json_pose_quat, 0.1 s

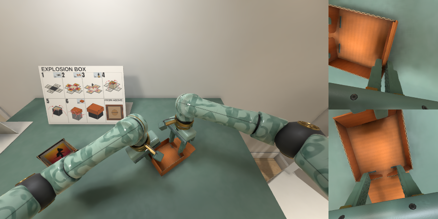R 487 -54 847, -9 15 -99, 83 56 1, 52. L 441 51 834, 12 -19 -97, -56 80 -22, 8. Base. Camera 171 0 1327, 75 -1 -66, -1 -100 0
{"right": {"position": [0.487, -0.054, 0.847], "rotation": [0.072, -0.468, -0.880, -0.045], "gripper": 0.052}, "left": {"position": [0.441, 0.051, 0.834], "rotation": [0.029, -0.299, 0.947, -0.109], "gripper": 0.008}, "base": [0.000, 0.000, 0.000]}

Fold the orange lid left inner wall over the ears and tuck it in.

{"right": {"position": [0.487, -0.055, 0.839], "rotation": [0.073, -0.468, -0.879, -0.043], "gripper": 0.053}, "left": {"position": [0.443, 0.052, 0.832], "rotation": [0.009, -0.302, 0.952, -0.048], "gripper": 0.000}}
